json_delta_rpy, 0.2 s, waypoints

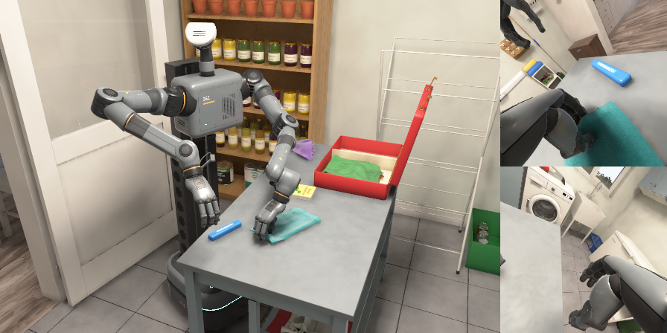R 563 -382 988, -1 -1 -100, 98 -18 0, 56, tips 16 11 124, 27 83 125, 6 83 124, -16 84 121. L 581 -140 818, 0 3 -100, 2 100 3, 25, tips 17 -29 122, 25 -67 123, 6 -72 124, -15 -71 121. Base. Camera 1565 -1035 1748, -69 58 -44, 65 76 -2

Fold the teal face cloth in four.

{"right": {"position": {"x": 0.9, "y": -0.8, "z": -1.0}, "rotation": {"roll": 0.0, "pitch": 0.1, "yaw": 0.0}, "grip": 0.58, "thumb": {"thumb_x": 0.1, "thumb_y": -0.2, "thumb_z": 0.0}, "index": {"index_x": 0.4, "index_y": -0.5, "index_z": 0.0}, "middle": {"middle_x": 0.0, "middle_y": 0.2, "middle_z": 0.0}, "ring": {"ring_x": -0.3, "ring_y": -0.3, "ring_z": 0.0}}, "left": {"position": {"x": 0.6, "y": 1.8, "z": -3.2}, "rotation": {"roll": -0.9, "pitch": -0.2, "yaw": -0.4}, "grip": 0.00, "thumb": {"thumb_x": 3.0, "thumb_y": -22.0, "thumb_z": -7.0}, "index": {"index_x": -1.0, "index_y": 13.0, "index_z": -3.0}, "middle": {"middle_x": 0.0, "middle_y": 9.0, "middle_z": -1.0}, "ring": {"ring_x": 0.0, "ring_y": 5.0, "ring_z": 0.0}}}
